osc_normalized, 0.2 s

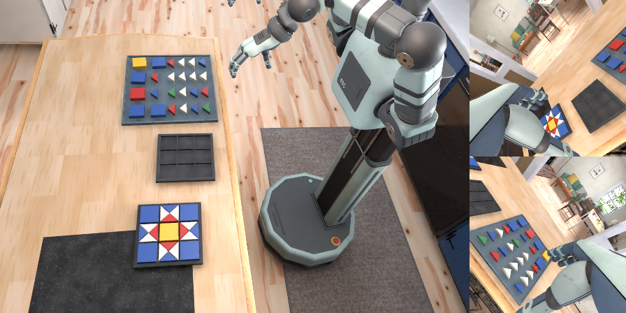R 381 -383 359, 0 0 -100, 100 0 0, 81, tips 13 -10 103, 18 89 104, 3 90 105, -11 90 102. L 471 -4 415, 0 0 -100, -100 0 0, 81, tips 13 10 103, 18 -89 104, 3 -89 105, -11 -90 102. Base. Camera 724 655 1021, -20 -53 -82, -97 24 8

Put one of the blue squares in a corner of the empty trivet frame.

[0.007, -0.012, -0.001, 0.005, 0.000, 0.000, -1.00, 0.000, 0.000, 0.000, 0.000, 0.000, 0.000, 0.000, 0.000, 0.000, 0.000, 0.000, 0.000, 0.007, -0.009, 0.000, 0.005, 0.000, 0.000, -1.00, 0.000, 0.000, 0.000, 0.000, 0.000, 0.000, 0.000, 0.000, 0.000, 0.000, 0.000, 0.000, 0.166, -0.006, 0.100]
